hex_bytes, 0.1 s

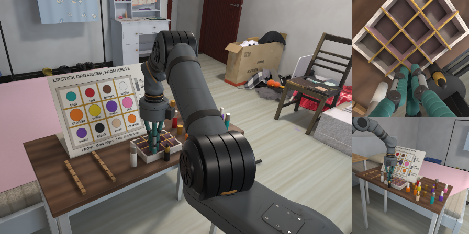R -44 572 780, 2 100 -3, 80 0 60, 7. Base. Camera 1375, 3 48 87, 100 -6 0

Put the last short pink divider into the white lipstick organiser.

800800800800800800D40800800800
